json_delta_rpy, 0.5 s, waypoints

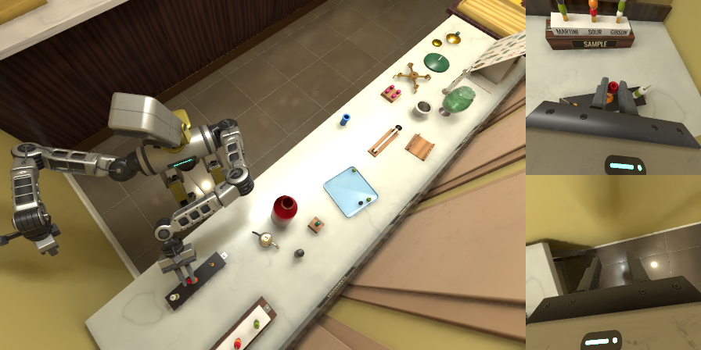R 236 -529 970, 13 -39 -91, -95 -31 0, 45. L 541 -115 973, 79 -2 -62, -2 -100 0, 19. Base. Camera 618 96 1905, -33 18 -92, 41 91 4

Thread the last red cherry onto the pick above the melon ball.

{"left": {"position": {"x": 0.1, "y": -0.3, "z": -28.1}, "rotation": {"roll": 0.0, "pitch": -0.1, "yaw": 0.0}, "grip": 0.16}, "base": {"forward": -0.2, "left": 0.1, "turn_left": 0.0}}
